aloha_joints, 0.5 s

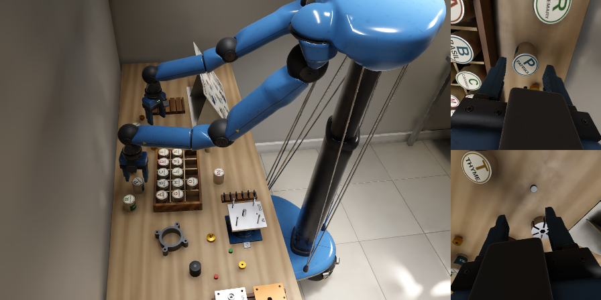R joints -20 52 25 0 -78 47, 654 -6 946, -1 0 -100, -45 -89 0, 59. L joints 10 32 57 0 -90 92, 613 314 918, 0 0 -100, 98 22 0, 59. Torso joints 804. Base. Camera 119 1154 2017, 13 -69 -71, -97 -23 5
[0.181, 0.561, 1.002, -0.004, -1.563, 1.607, 0.63, -0.350, 0.914, 0.437, 0.001, -1.355, 0.819, 0.63, 0.804, 0.000, 0.000, 0.000]

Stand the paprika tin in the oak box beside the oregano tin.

[0.179, 0.577, 0.897, -0.004, -1.473, 1.613, 0.63, -0.350, 0.913, 0.438, 0.001, -1.356, 0.819, 0.63, 0.804, 0.000, 0.000, 0.000]
